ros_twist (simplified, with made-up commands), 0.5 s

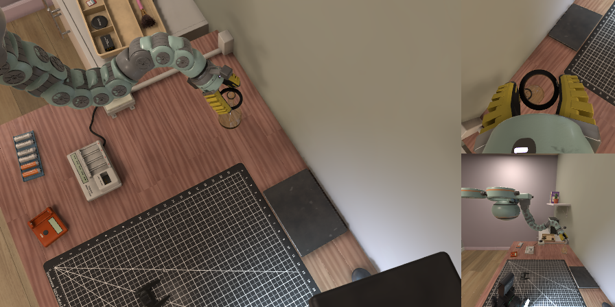R 729 -95 1044, 54 -39 -74, -58 -82 1, 58. Camera 507 -674 2144, 15 36 -92, 95 -32 3

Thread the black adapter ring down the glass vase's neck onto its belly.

twist: {linear: {x: 0.030, y: 0.056, z: 0.000}, angular: {x: 0.00, y: 0.00, z: 0.09}}
gripper: {position: 0.056}
